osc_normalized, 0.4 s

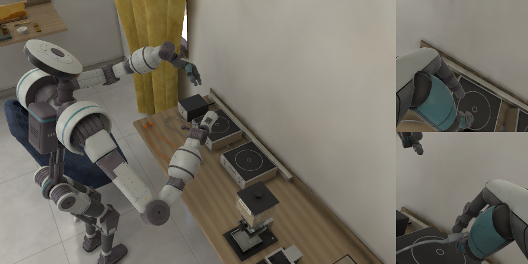R 706 -370 190, 57 30 -76, 79 4 61, 0, tips 19 43 153, 33 68 156, 9 56 79. L 776 -186 334, -13 -77 -63, -85 -24 47, 16, tips 21 -33 153, 23 -83 155, 8 -55 93. Base. Camera -425 -1346 1561, 52 49 -70, 69 -72 0

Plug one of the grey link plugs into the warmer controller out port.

[0.306, 0.258, 0.334, -0.008, -0.319, 0.229, 1.00, 0.023, 0.007, -0.004, 0.006, -0.008, -0.005, 0.000, 0.000, 0.000, -0.012, -0.309, -0.230, -0.273, 0.122, 0.146, 0.74, 0.000, 0.000, 0.000, 0.000, 0.000, 0.000, 0.000, 0.000, 0.000, 0.000, 0.000, 0.000]
